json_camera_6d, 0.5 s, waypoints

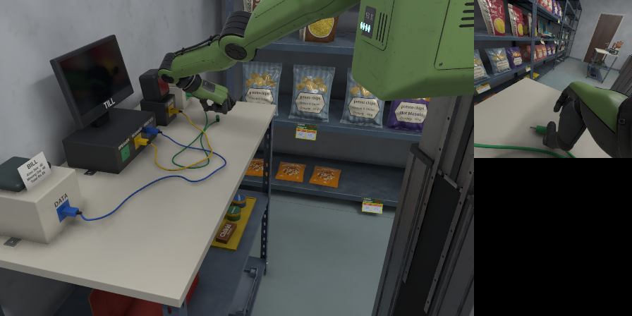R -55 -149 1289, 12 61 79, 99 -1 -14, 13, tips 18 27 106, 18 66 108, 6 43 75, -10 40 67. Base. Camera 539, 0 -87 -49
{"arm": {"position": [-0.055, -0.149, 1.289], "rotation": [0.081, -0.794, 0.602, 0.989, -0.009, -0.145], "gripper": 0.013, "thumb": [0.018, 0.027, 0.106], "index": [0.018, 0.066, 0.108], "middle": [0.006, 0.043, 0.075], "ring": [-0.010, 0.040, 0.067]}, "base": [0.000, 0.000, 0.000]}

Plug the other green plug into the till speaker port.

{"arm": {"position": [-0.061, -0.134, 1.313], "rotation": [-0.007, -0.800, 0.600, 1.000, -0.016, -0.011], "gripper": 0.013, "thumb": [0.017, 0.028, 0.106], "index": [0.017, 0.066, 0.107], "middle": [0.006, 0.043, 0.075], "ring": [-0.010, 0.041, 0.066]}, "base": [0.000, 0.000, 0.000]}
